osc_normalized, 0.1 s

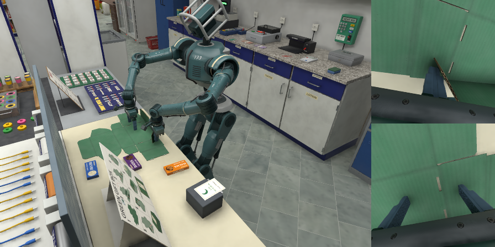R 510 -98 15, 0 0 -100, -2 -100 0, 100. L 451 145 28, 1 -17 -98, -1 -98 17, 0. Base. Camera 894 1282 906, -41 -73 -54, -87 50 -1

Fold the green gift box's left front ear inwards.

[0.000, 0.000, 0.000, 0.000, 0.000, 0.000, -0.82, 0.044, -0.070, 0.000, -0.008, 0.039, -0.003, 1.00, 0.000, 0.000, 0.000]
